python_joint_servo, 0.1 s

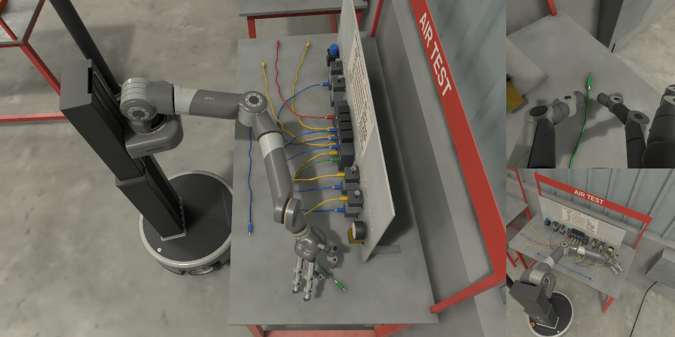R joints 7 101 -87 85 111 64 28, 554 -627 78, 36 -54 -76, -84 -55 0, 23, tips 0 -24 175, 30 125 157, 0 22 178, -30 125 157. Torso joints 866. Base. Camera 342 -923 1368, 3 50 -87, 97 -21 -8
arm.servo_j([0.118, 1.770, -1.519, 1.477, 1.942, 1.113, 0.485])
arm.gripper.move(0.023)
arm.move_thumb(0.000, -0.024, 0.175)
arm.move_index(0.030, 0.125, 0.157)
arm.move_middle(0.000, 0.022, 0.178)
arm.move_ring(-0.030, 0.125, 0.157)
torso.move(0.866)
base.move(0.000, 0.000, 0.000)

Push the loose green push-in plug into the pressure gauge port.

arm.servo_j([0.132, 1.787, -1.514, 1.417, 1.941, 1.036, 0.591])
arm.move_thumb(0.000, -0.024, 0.176)
